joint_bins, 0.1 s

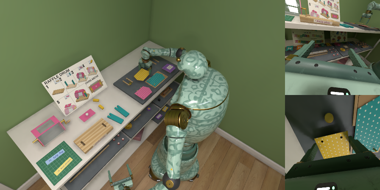R joints 74 46 -68 82 -143 111 91, 549 -317 60, 0 -1 -100, -100 7 0, 99. L joints -25 43 22 61 -58 98 -156, 283 506 -25, 77 -64 -7, -64 -77 -4, 110. Torso joints 304. Base. Camera 10 786 1132, 29 -59 -75, -87 -49 4

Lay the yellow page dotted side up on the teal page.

132 132 123 135 135 125 97 212 128 128 128 128 128 128 128 255 128 128 128 128
